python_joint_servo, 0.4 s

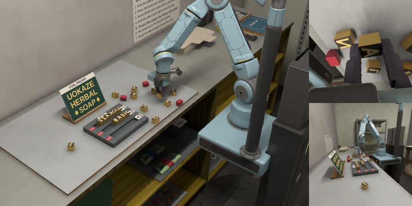R joints 14 30 51 127 -49 46 -35, 407 172 68, 0 0 -100, 100 -7 0, 26. Torso joints 438. Camera -496 1366 1064, 51 -64 -57, -78 -62 0
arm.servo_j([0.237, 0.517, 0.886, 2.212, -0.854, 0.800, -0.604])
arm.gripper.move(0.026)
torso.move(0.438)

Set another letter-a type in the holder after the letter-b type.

arm.servo_j([0.119, 0.534, 0.897, 2.090, -0.837, 0.919, -0.606])
arm.gripper.move(0.000)
